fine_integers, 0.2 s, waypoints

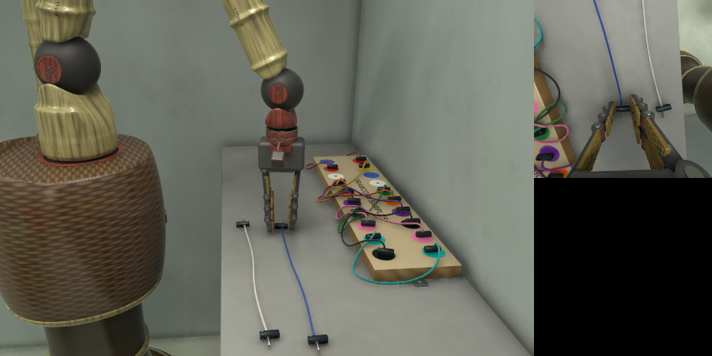R 409 -258 27, 0 0 -100, -90 44 0, 30. Base. Camera 56 -1056 475, 35 86 -37, 93 -37 0
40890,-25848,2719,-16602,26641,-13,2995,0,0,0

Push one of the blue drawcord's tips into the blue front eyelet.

40998,-25529,2766,-17281,27728,-1288,2582,12,51,3
